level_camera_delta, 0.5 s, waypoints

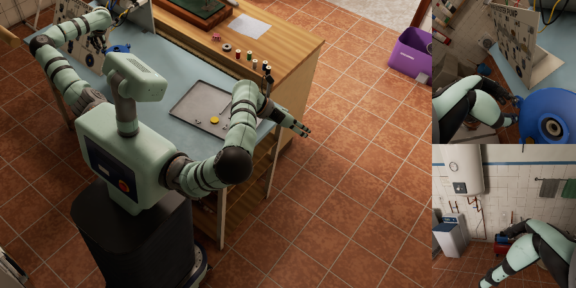R 259 959 840, 58 71 40, 59 -2 -81, 81, tips 13 -10 103, 18 89 104, 3 90 105. L -504 1194 1482, 15 98 -10, 83 -18 -53, 25, tips 12 -20 105, 20 -58 105, 6 -58 105. Base. Camera 1438, 1 79 62, 100 -1 0

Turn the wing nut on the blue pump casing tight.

R499500499500500500500i500500500 L497499511500635500499t500500500i500500500 B500500500
